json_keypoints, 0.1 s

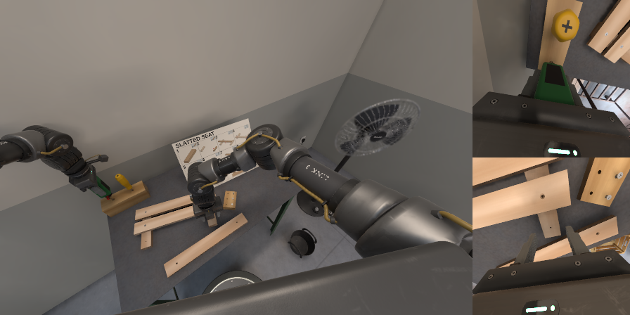R 419 51 64, 0 0 -100, 15 -99 0, 56. L 579 503 165, 0 1 -100, -91 -42 0, 42. Base. Camera 128 -13 768, 66 -12 -75, -17 -98 0
{"right": {"points": [418.9, 51.4, 184.0, 413.1, 88.8, 63.8, 424.4, 13.1, 64.1]}, "left": {"points": [579.9, 502.7, 284.9, 551.3, 490.4, 164.9, 607.3, 516.5, 164.9]}, "base": [0.0, 0.0, 0.000]}

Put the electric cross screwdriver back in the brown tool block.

{"right": {"points": [418.9, 51.4, 183.9, 413.0, 88.7, 63.7, 424.3, 13.1, 64.0]}, "left": {"points": [579.5, 502.3, 274.1, 555.9, 491.8, 154.1, 602.8, 513.8, 154.1]}}
